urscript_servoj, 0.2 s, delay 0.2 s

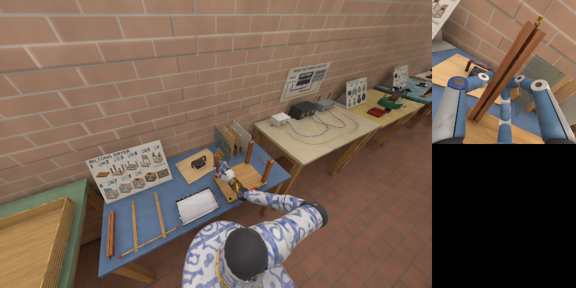R joints 98 103 51 116 -74 -36 48, 551 -187 879, 100 9 -2, 9 -100 1, 17, tips 0 -28 146, 8 8 141, -7 8 141. Torso joints 586. Base. Camera 14 112 1617, 66 -35 -67, -47 -88 0
servoj([1.7035, 1.7930, 0.8901, 2.0241, -1.2837, -0.6235, 0.8349])
rq_move(225)
set_thumb([0.000, -0.028, 0.146])
set_index([0.008, 0.008, 0.141])
set_middle([-0.007, 0.008, 0.141])
set_torso([0.586])
set_base([0.000, 0.000, 0.0000])

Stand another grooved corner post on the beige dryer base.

servoj([1.7015, 1.7907, 0.8886, 2.0242, -1.2807, -0.6264, 0.8350])
rq_move(216)
set_thumb([0.000, -0.031, 0.146])
set_index([0.011, 0.009, 0.141])
set_middle([-0.010, 0.009, 0.141])
